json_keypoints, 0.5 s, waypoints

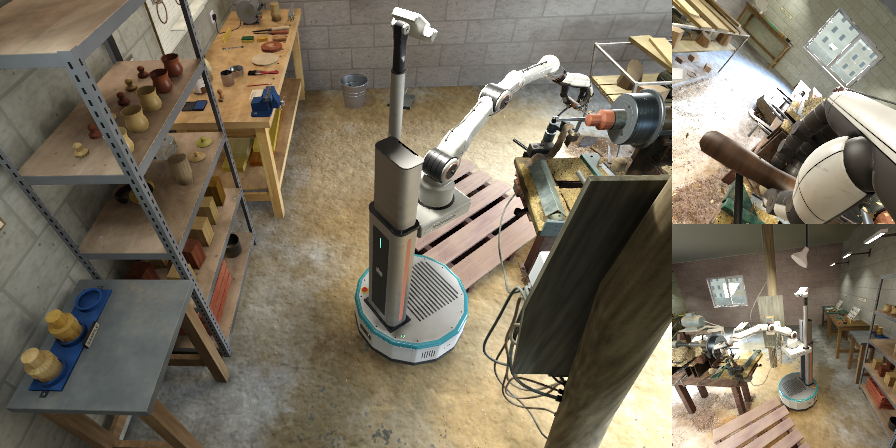R 963 19 271, 25 -22 -94, 86 -41 32, 26, tips 21 38 176, 29 86 177, 6 85 178, -17 81 172, -39 83 155. Base. Camera -965 -942 1387, 33 61 -72, 85 -53 -5
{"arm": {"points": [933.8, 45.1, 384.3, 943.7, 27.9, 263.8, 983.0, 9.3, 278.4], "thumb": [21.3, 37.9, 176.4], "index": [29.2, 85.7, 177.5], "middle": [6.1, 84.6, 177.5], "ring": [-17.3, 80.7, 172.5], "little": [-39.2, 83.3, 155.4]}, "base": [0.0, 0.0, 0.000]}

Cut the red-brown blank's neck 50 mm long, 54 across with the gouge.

{"arm": {"points": [935.3, 67.1, 395.5, 951.8, 47.2, 277.3, 978.6, 34.2, 287.4], "thumb": [17.3, 65.7, 167.6], "index": [28.7, 73.5, 173.4], "middle": [6.0, 72.6, 171.9], "ring": [-17.3, 78.5, 171.6]}, "base": [-0.5, -0.2, 0.000]}
